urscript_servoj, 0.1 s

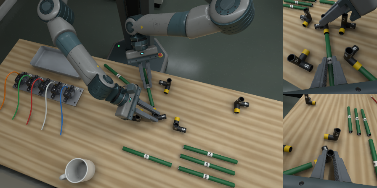R joints 71 -18 -86 38 -74 47 -51, 660 366 41, -1 72 -69, 100 2 0, 20. L joints 88 42 -127 136 30 -94 -44, 524 290 23, 56 32 -76, 49 -87 0, 15. Torso joints 741. Camera 858 419 737, -36 -18 -91, -31 95 -7
servoj([1.2474, -0.3059, -1.5036, 0.6587, -1.2885, 0.8179, -0.8986]) # right
rq_move(215) # right
servoj([1.5423, 0.7294, -2.2167, 2.3747, 0.5295, -1.6454, -0.7635]) # left
rq_move(226) # left
set_torso([0.741])

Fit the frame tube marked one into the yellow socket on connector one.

servoj([1.2457, -0.3099, -1.5048, 0.6505, -1.2888, 0.8212, -0.9021]) # right
rq_move(254) # right
servoj([1.5364, 0.7271, -2.2180, 2.3693, 0.5234, -1.6421, -0.7617]) # left
rq_move(255) # left
